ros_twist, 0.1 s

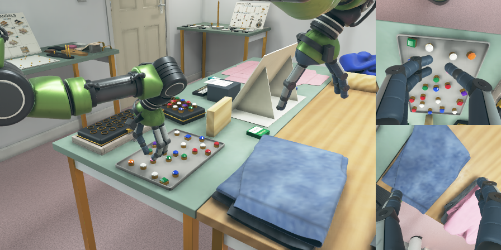R 722 -22 261, 19 6 -98, 91 -39 15, 126, tips 0 -75 146, 12 74 147, -12 74 147. L 456 268 71, 1 -1 -100, -34 94 -1, 21, tips 0 20 145, 12 -18 147, -12 -18 147. Camera 108 -409 503, 52 74 -42, 82 -57 -1

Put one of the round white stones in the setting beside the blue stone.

right_twist: {linear: {x: 0.000, y: 0.000, z: 0.000}, angular: {x: 0.00, y: 0.00, z: 0.00}}
right_gripper: {position: 0.126}
right_thumb: {thumb_x: 0.000, thumb_y: 0.000, thumb_z: 0.000}
right_index: {index_x: 0.000, index_y: 0.000, index_z: 0.000}
right_middle: {middle_x: 0.000, middle_y: 0.000, middle_z: 0.000}
left_twist: {linear: {x: -0.008, y: -0.021, z: -0.062}, angular: {x: 0.00, y: 0.04, z: 0.18}}
left_gripper: {position: 0.021}
left_thumb: {thumb_x: 0.000, thumb_y: 0.000, thumb_z: 0.000}
left_index: {index_x: 0.000, index_y: 0.000, index_z: 0.000}
left_middle: {middle_x: 0.000, middle_y: 0.000, middle_z: 0.000}
